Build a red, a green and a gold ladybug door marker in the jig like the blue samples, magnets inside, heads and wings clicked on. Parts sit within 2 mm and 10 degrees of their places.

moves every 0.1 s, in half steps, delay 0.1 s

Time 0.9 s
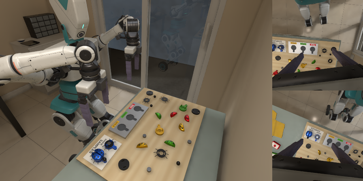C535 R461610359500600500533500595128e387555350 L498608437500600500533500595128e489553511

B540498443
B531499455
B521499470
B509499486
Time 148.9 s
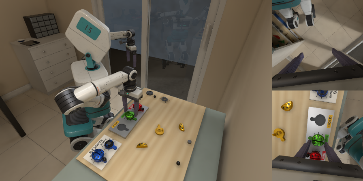C535 R492655412500600500414500550062e437591361 L486649565500600500456500590128e419600595

R506488506500500500460
R509496511500500500460
R509500511500498500460
R508502507500498500460
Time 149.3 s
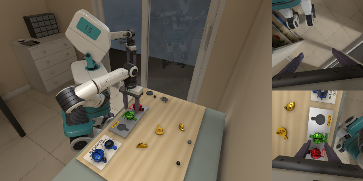C535 R493652414500600500413500550050e440589362 L486649565500600500456500590128e419600595

R502504502500500500461
R500504500
R500504500
R500508500
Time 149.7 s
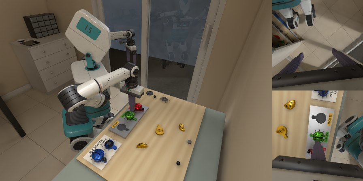C535 R494653415500600500413500550000e440589362 L486649565500600500456500590128e419600595

R500510500
R500506500
hold
hold
